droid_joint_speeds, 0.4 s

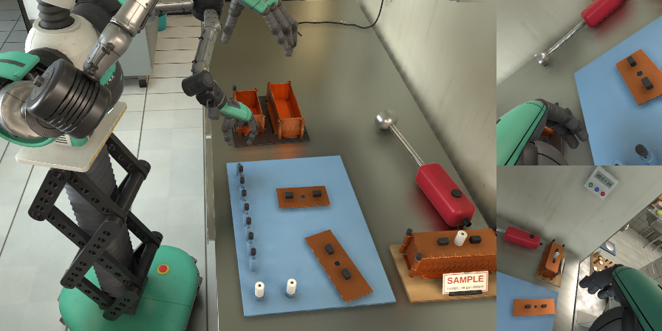R joints 123 34 -73 83 -96 103 -132, 480 -131 578, 0 0 -100, 100 0 0, 96, tips 15 -12 123, 21 106 124, 4 106 125, -13 107 122, -28 104 102. L joints 88 41 -105 126 44 -94 115, 401 106 140, 0 0 -100, -90 -43 0, 36, tips 15 -21 124, 24 -73 126, 6 -72 126, -10 -40 66, -22 -39 60. Torso joints 386. Base. Camera 596 -900 990, -12 72 -68, 98 18 1

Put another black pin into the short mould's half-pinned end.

[0.00, 0.00, 0.00, 0.01, 0.00, 0.00, 0.00, 0.00, 0.000, 0.000, 0.000, 0.000, 0.000, 0.000, 0.000, 0.000, 0.000, 0.000, 0.000, 0.000, 0.000, 0.000, 0.000, -0.07, -0.34, -0.04, -0.28, -0.08, 0.20, -0.16, 0.62, 0.000, 0.000, 0.000, 0.000, 0.000, 0.000, 0.000, 0.000, 0.000, 0.000, 0.000, 0.000, 0.000, 0.000, 0.000, 0.002, 0.000, 0.000, 0.000]
